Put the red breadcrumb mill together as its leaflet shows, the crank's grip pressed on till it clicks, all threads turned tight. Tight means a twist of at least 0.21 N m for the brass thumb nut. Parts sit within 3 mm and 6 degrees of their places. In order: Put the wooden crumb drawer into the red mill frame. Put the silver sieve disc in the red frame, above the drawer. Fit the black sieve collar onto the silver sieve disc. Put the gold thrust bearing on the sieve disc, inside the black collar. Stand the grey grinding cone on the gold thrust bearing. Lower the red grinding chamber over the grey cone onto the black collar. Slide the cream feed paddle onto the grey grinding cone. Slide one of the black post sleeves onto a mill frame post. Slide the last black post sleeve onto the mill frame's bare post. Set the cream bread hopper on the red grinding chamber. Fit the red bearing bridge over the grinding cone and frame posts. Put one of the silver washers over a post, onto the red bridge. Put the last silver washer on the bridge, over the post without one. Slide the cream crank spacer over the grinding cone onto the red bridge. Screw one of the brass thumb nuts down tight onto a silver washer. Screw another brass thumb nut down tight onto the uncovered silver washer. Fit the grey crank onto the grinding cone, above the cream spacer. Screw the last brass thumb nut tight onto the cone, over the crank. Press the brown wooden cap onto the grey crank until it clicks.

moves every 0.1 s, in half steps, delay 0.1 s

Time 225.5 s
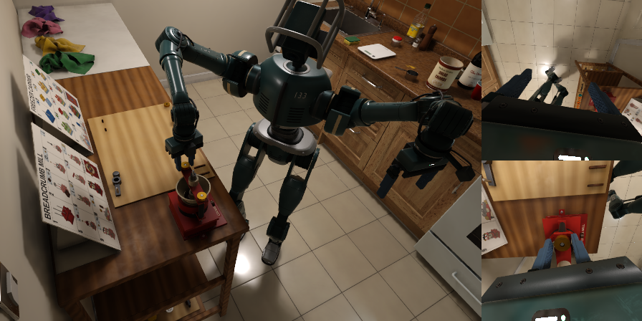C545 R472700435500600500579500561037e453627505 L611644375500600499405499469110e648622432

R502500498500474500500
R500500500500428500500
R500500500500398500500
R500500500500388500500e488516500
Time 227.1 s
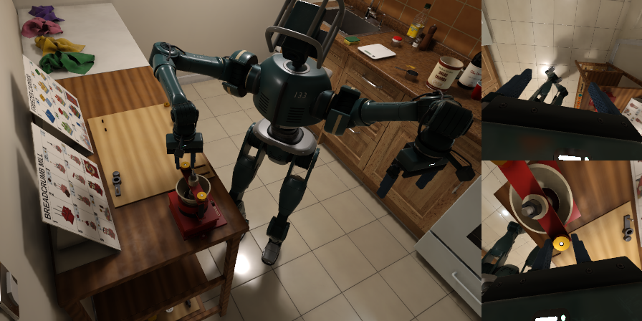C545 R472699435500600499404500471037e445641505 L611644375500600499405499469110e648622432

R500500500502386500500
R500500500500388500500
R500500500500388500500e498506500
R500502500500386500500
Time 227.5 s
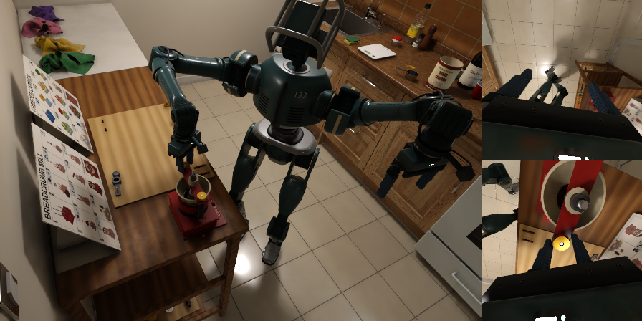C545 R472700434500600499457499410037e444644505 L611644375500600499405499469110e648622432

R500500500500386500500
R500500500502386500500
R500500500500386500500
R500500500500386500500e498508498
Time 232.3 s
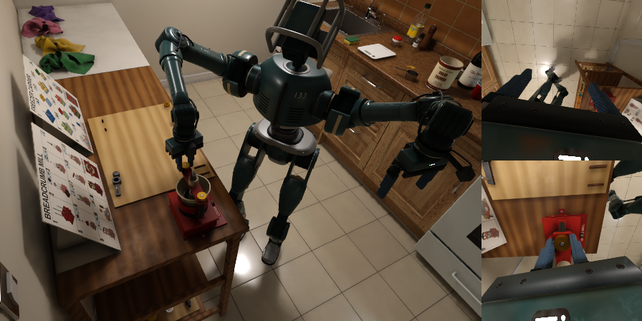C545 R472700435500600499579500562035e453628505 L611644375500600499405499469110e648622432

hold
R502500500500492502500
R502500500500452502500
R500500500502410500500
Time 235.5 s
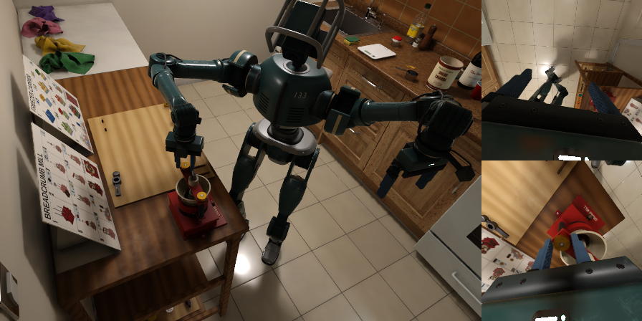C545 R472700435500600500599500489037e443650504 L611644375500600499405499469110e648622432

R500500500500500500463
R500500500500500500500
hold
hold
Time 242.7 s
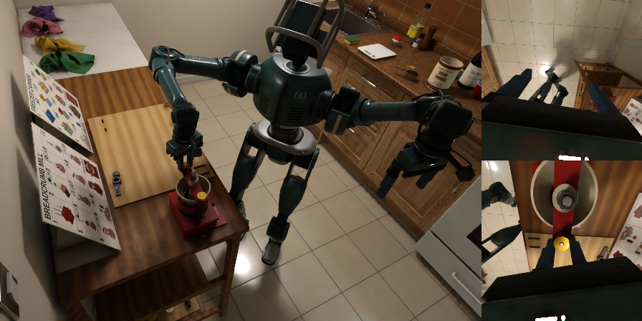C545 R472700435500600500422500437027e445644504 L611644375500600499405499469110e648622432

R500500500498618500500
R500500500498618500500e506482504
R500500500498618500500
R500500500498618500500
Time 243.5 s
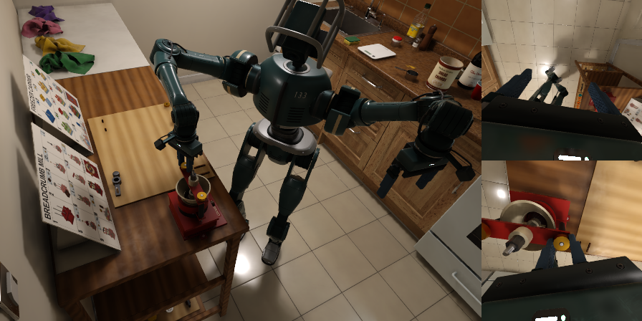C545 R472701435500600499423501564028e447638505 L611644375500600499405499469110e648622432

R498500500500504500510
R498500500500504500509
hold
hold
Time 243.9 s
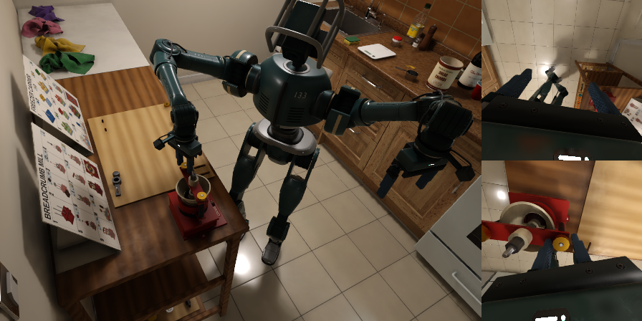C545 R472701435500600499424501566037e447638505 L611644375500600499405499469110e648622432

hold
hold
R500486500
R500470500
R492448502500498500500
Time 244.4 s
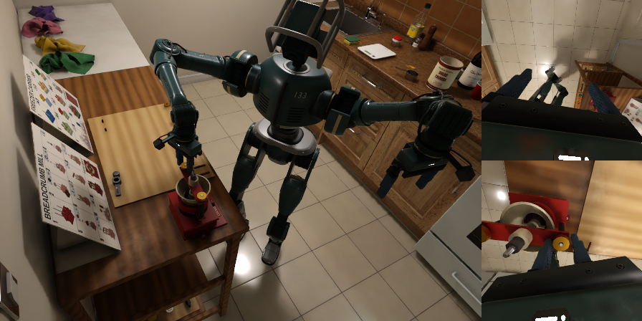C545 R472700435500600499425501566037e447638505 L611644375500600499405499469110e648622432

R478442506500494500500
R442478514500488500500e490496526
R410526522500480500500
R394554526502478500500
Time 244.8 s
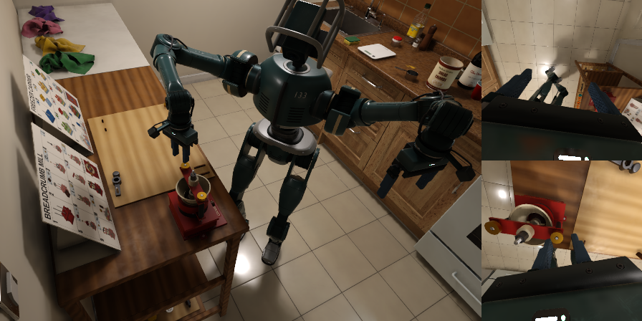C545 R466691436500600499422501562037e446635509 L611644375500600499405499469110e648622432

R392560526502476500500
R394558526500476500500
R396558528500478502500
R396558528500478502500
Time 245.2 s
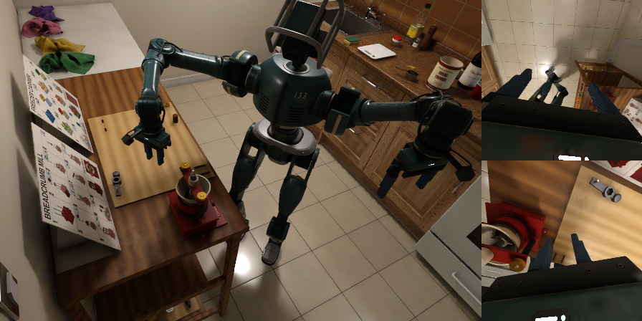C545 R443702441501600500412501548037e440644516 L611644375500600499405499469110e648622432

R396558526500476500500
R396558526500476500500e492528508
R398560524500478502511
R410564522500480502500
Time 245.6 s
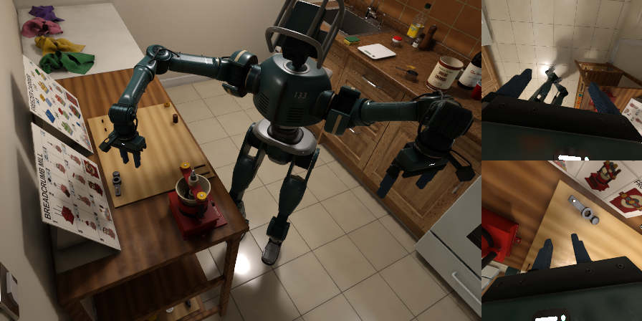C545 R421715447501600500405501532037e437652520 L611644375500600499405499469110e648622432

R428570518500484500500
R452574512500488500500
R476570504
R492554500500498502500
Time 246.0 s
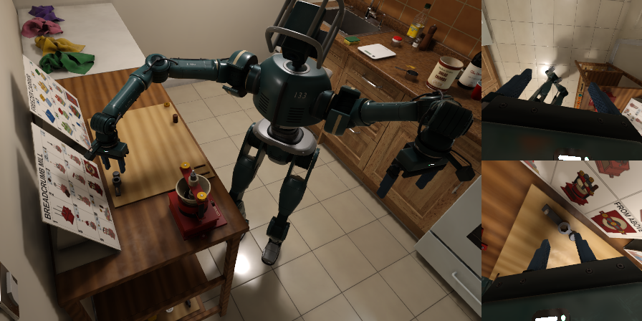C545 R405730451501600500402501521048e436660517 L611644375500600499405499469110e648622432

R498536498
R500518500
R500506500
hold
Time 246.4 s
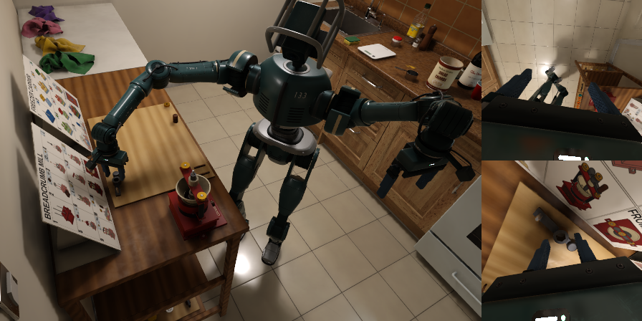C545 R404739451500600500402500520048e437664515 L611644375500600499405499469110e648622432

hold
hold
R502510498
R504522496500498500500
R502526498
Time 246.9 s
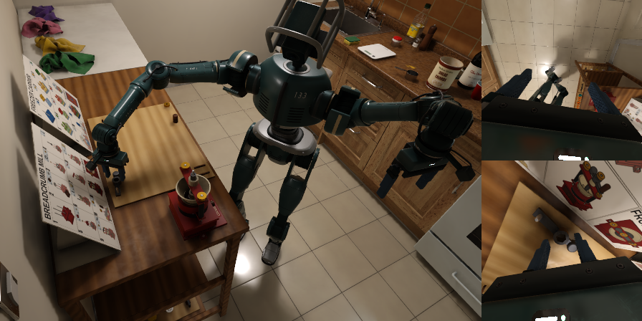C545 R404740450500600500402500520048e437664515 L611644375500600499405499469110e648622432

R500520500
R500512500
hold
hold
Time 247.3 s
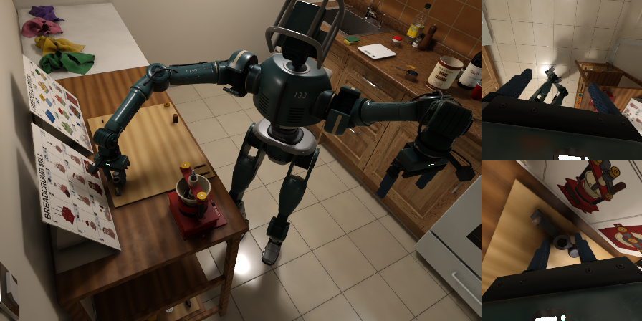C545 R404744450500600500402500519048e437667514 L611644375500600499405499469110e648622432

R500500500500500500460
R500500500500500500460
R500500500500500500460
R500500500500500500464
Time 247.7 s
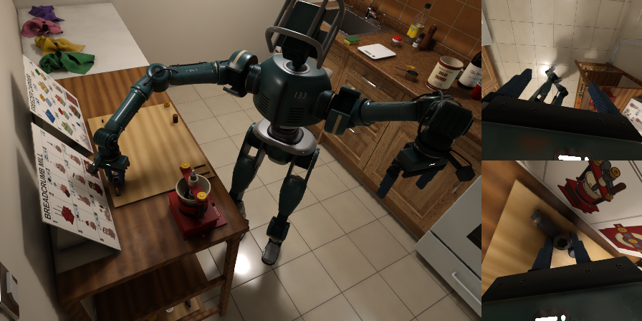C545 R404744450500600500402500519032e437667514 L611644375500600499405499469110e648622432

R500500500
hold
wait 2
R500486500
R502470498500498500500
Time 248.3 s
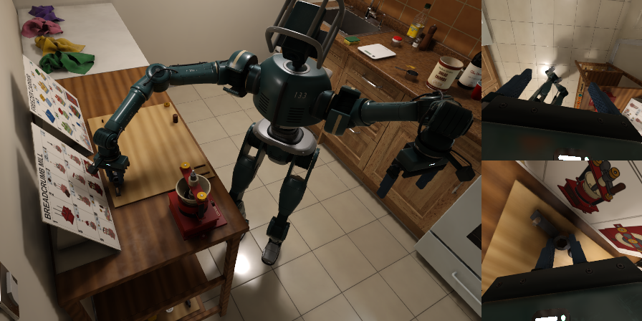C545 R404744450501600500402501519029e437667514 L611644375500600499405499469110e648622432

R512448494498484500500
R526434490500468500500
R542434482500450500500
R554444476500434500500e502468502
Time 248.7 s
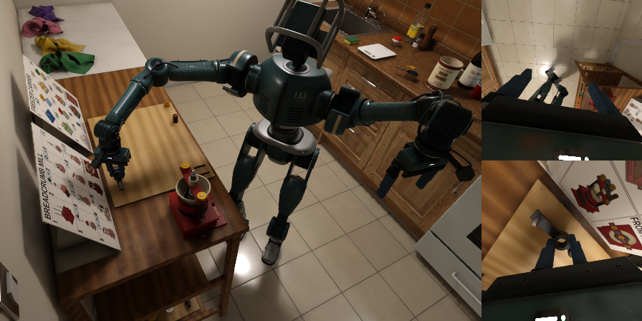C545 R408732449500600500400500503029e436662516 L611644375500600499405499469110e648622432

R560450476502428498500e504472494
R560450476502426498500e506474496
R560452474500426498500
R560450474500426500500
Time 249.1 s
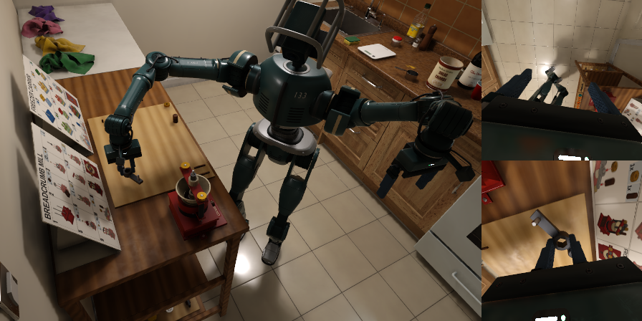C545 R420722444500600500413500451029e437656516 L611645375500600499405499469110e648622432

R560450474500428500500
R560450474500428500500
R560452474502426498500
R558452474502426498500
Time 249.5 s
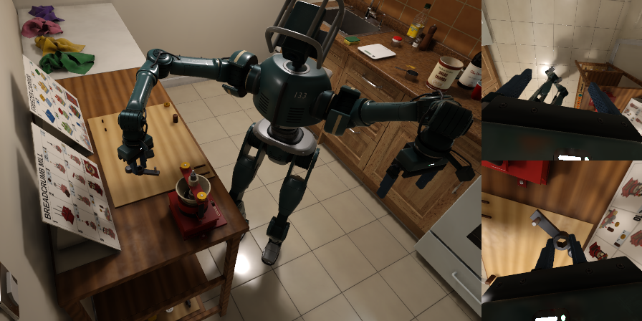C545 R433711438499600500452500412029e439652513 L611644375500600499405499469110e648622432

R560452476500428500500e514474478
R560452476500428500500
R560450476500426500500
R560450474500426498500
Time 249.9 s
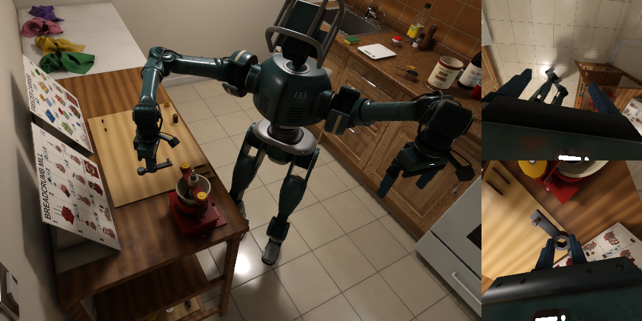C545 R446701433499600500504500400029e442647509 L611644375500600499405499469110e648622432

R558450474500426498500
R558450474500426500500
R560452476500428500500
R562450476500426500500
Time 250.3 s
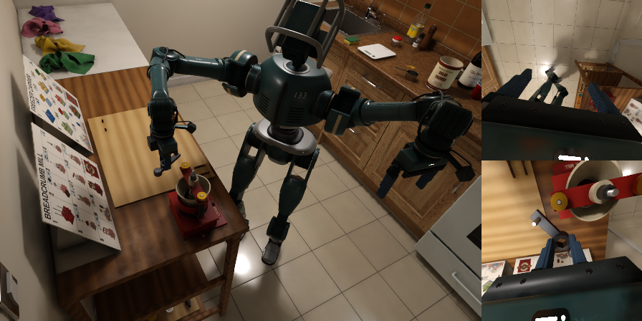C545 R459691428499600500557500418029e446644503 L611644375500600499405499469110e648622432

R560452474500426498500e530476468
R558452474500426498500
R560454474500428500500
R558464476500430500500
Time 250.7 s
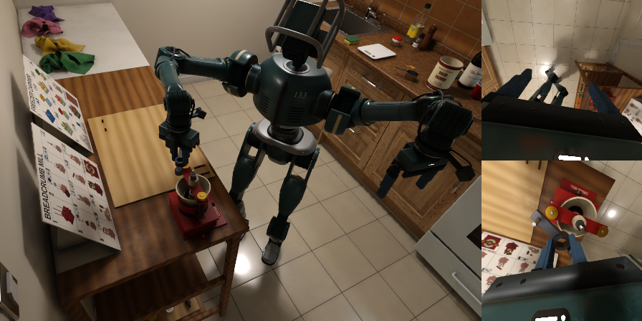C545 R472681423500600499591500459029e452639495 L611644375500600499405499469110e648622432

R546500482500442500500
R532538488500460500500
R516548494500478500500
R506536498
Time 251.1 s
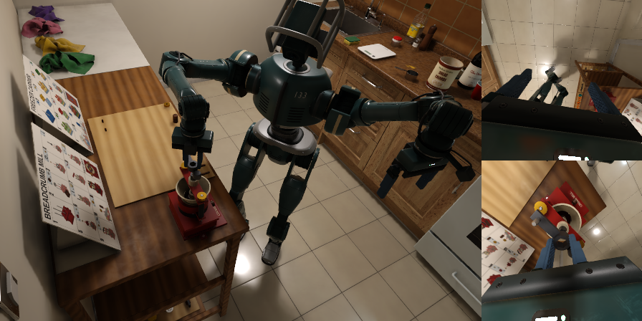C545 R481683419500600499600500496029e456640490 L611644375500600499405499469110e648622432

R500516500
hold
hold
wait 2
R498504502498502498500
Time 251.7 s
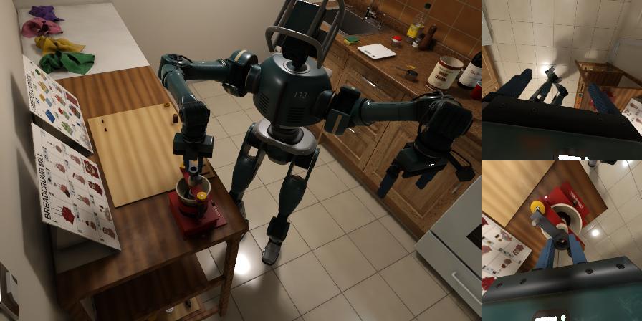C545 R481686419500600499600500497029e455642489 L611644375500600499405499469110e648622432

R498508502
R498510502
R500510500
R500506500
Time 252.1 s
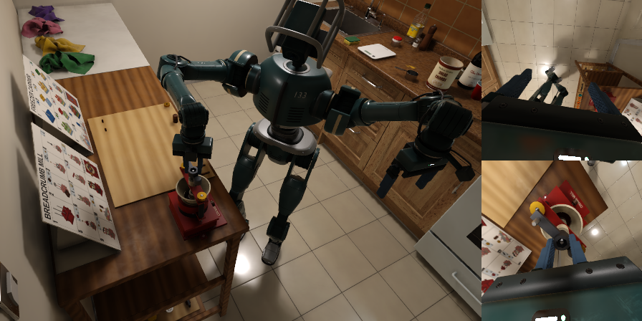C545 R480688419501600498600499496029e454643490 L611644375500600499405499469110e648622432

hold
hold
R500508500
R500516500
R500520500
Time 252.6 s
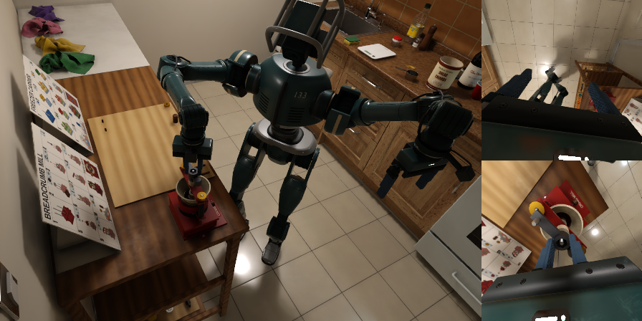C545 R480690419501600498600499496029e454644490 L611644375500600499405499469110e648622432

R500516500
hold
hold
R500502500500500500514
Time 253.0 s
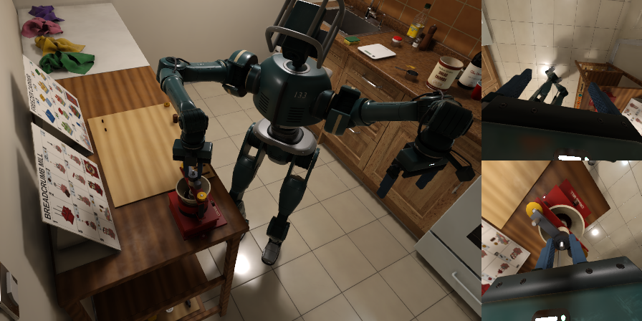C545 R480693419501600498600499496029e454645490 L611644375500600499405499469110e648622432

hold
hold
hold
hold
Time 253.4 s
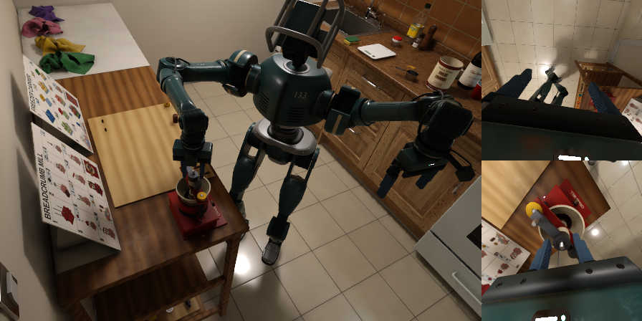C545 R480693419501600498600499496043e453646490 L611644375500600499405499469110e648622432

hold
R500484500
R500462500
R500428500e516462502
R498408506500506500500
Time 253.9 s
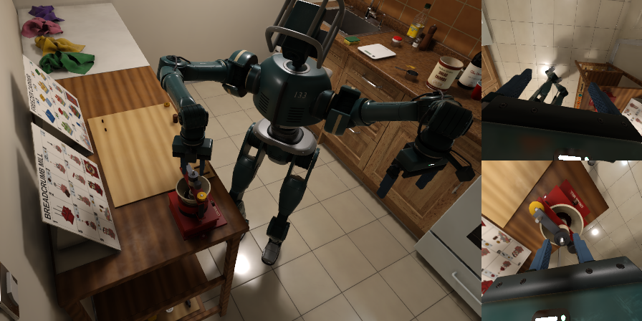C545 R480688419501600498600499496043e454644490 L611644375500600499405499469110e648622432

R486432526500532500500
R470474550500560500500
R460510566500576500500
R458524570500582500500
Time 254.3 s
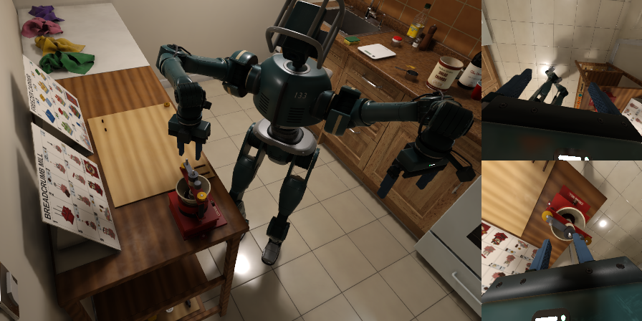C545 R476676426500600498594499467043e453637495 L611644375500600499405499469110e648622432

R460528572502584500500e458504572
R460528572502584500500e464504572
R460530570502582500500e468508572
R460530570500584500500e472512572
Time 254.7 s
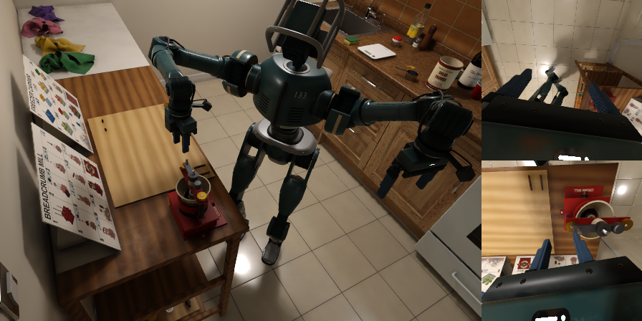C545 R467683442499600499558499418043e444638511 L611644375500600499405499469110e648622432

R462530570500582500500e474516574
R460528572502582498500e478520574
R460528570502584498500e482522574
R460530570502584500500e484528574
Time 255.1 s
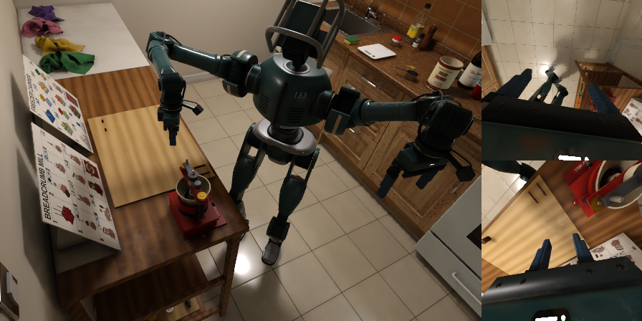C545 R459689457500600499500499400043e438642527 L611644375500600499405499469110e648622432

R462530570500582500500e488530576
R464528572500582500500e492534578
R466528572502582500500e496538576
R466530574502582500500e502540576
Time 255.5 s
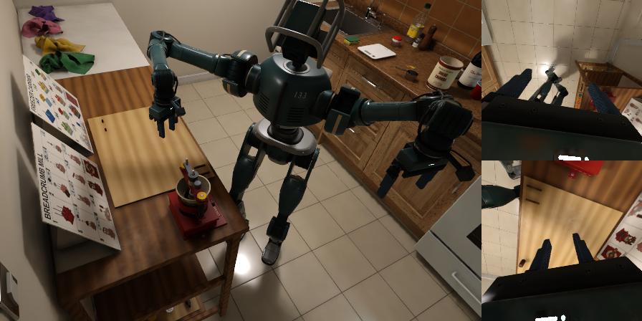C545 R451695472500600499442499419043e436648543 L611644375500600499405499469110e648622432

R468530576502582500500
R472528578500584500500
R474528578500584500500
R474528580502582500500
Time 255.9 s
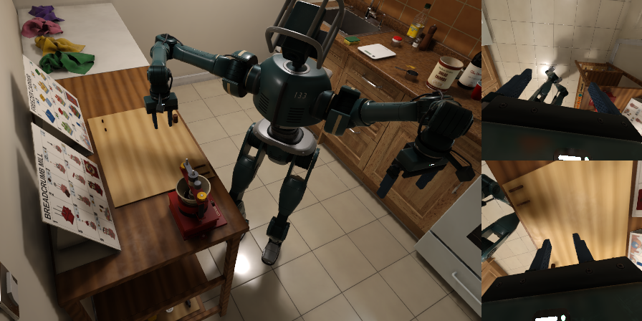C545 R444702489500600499405500468043e437659560 L611644375500600499405499469110e648622432

R478530582502582500500
R480530584502582502500
R482528584502582502500
R484530586502582500500
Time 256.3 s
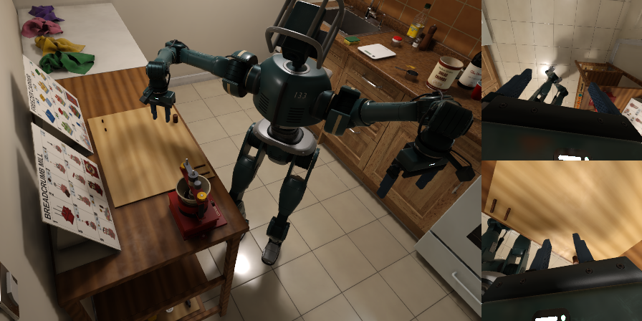C545 R439708506500600500404500529043e444672577 L611644375500600499405499469110e648622432

R488530588500582500500e562536570
R490530590500582500500e570504576
R490530590502582500500e572480574
R490528590502582500500e574466566
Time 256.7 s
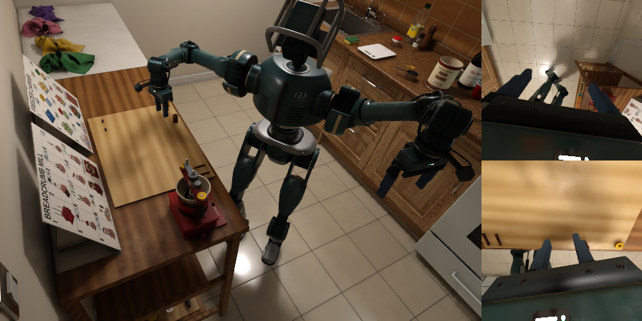C545 R436715525500600499439501579043e457679593 L611644375500600499405499469110e648622432

R488528590502582500500
R488528592502582500500
R490530592500582500500e574510538
R492530590500580502500e572512532
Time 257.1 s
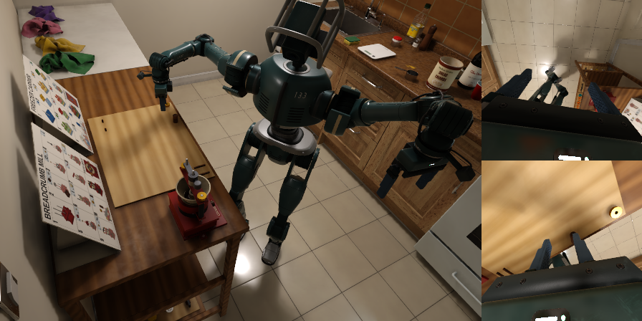C545 R434721545501600500496500600043e473675605 L611644375500600499405499469110e648622432

R490530590502582502500e564514524
R490528590502582500500e558514518
R490530592500582500500e556514514
R492532590500580500500e552512512
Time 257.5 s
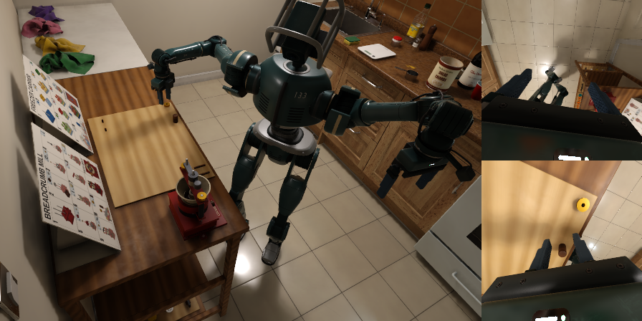C545 R431727564501600499554500584043e488678611 L611644375500600499405499469110e648622432

R492540580502572500500e540512508
R494548564502558500500e528502506
R496548536502534500500e510486504
R498540514e500476504
